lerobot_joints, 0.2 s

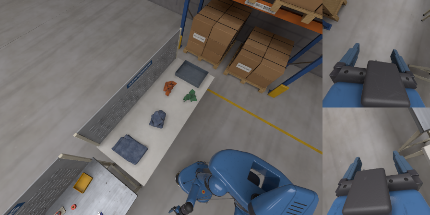R joints 4 -11 138 -5 -85 6, 469 -266 263, 65 -14 -74, -21 -98 0, 94. L joints 4 -12 138 -5 -84 6, 469 265 263, 65 14 -74, 21 -98 0, 94. Torso joints 830. Base. Camera 249 -623 1799, -37 -21 -91, -57 82 3
{"right_j1.pos": 4.5, "right_j2.pos": -11.4, "right_j3.pos": 137.7, "right_j4.pos": -5.0, "right_j5.pos": -84.6, "right_j6.pos": 6.3, "right_grip.pos": 100, "left_j1.pos": 4.5, "left_j2.pos": -11.5, "left_j3.pos": 137.7, "left_j4.pos": -5.1, "left_j5.pos": -84.4, "left_j6.pos": 6.0, "left_grip.pos": 100, "t1.pos": 830.3, "forward.pos": 0.0, "left.pos": 0.0, "turn_left.pos": 0.0}

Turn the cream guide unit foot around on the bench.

{"right_j1.pos": 4.5, "right_j2.pos": -11.4, "right_j3.pos": 137.7, "right_j4.pos": -5.0, "right_j5.pos": -84.6, "right_j6.pos": 6.3, "right_grip.pos": 100, "left_j1.pos": 4.5, "left_j2.pos": -11.6, "left_j3.pos": 137.8, "left_j4.pos": -5.1, "left_j5.pos": -84.4, "left_j6.pos": 6.0, "left_grip.pos": 100, "t1.pos": 830.3, "forward.pos": 30.4, "left.pos": -0.2, "turn_left.pos": 0.0}
